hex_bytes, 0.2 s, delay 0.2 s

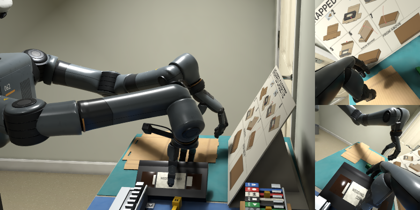R 18 502 1015, -18 98 7, 20 -3 98, 87, tips 17 -7 124, 28 97 125, 6 97 125, -17 98 121. L 134 489 1263, -18 98 2, -98 -18 10, 46, tips 17 -15 124, 26 -78 124, 6 -78 125, -15 -78 121. Camera 560, -2 30 95, 100 5 0

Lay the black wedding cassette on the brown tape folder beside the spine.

8117C57F870E8077D40007FE78C7CD8168707BF8008547BE7EC8837B1800800800800800800848800800800800800800800800800800800800
